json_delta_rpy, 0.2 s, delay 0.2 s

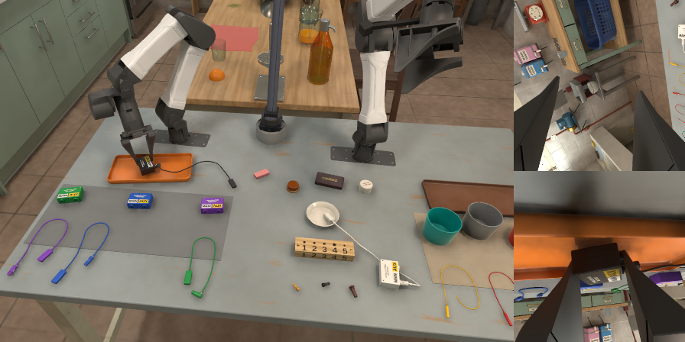R 211 -359 26, 51 37 -78, -59 81 0, 42. L 308 282 405, 85 -12 -52, -42 45 -79, 72. Camera 975 104 755, -72 -11 -69, -15 99 0

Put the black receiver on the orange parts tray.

{"right": {"rotation": {"roll": 0.1, "pitch": 0.1, "yaw": -0.1}, "grip": 0.43}}
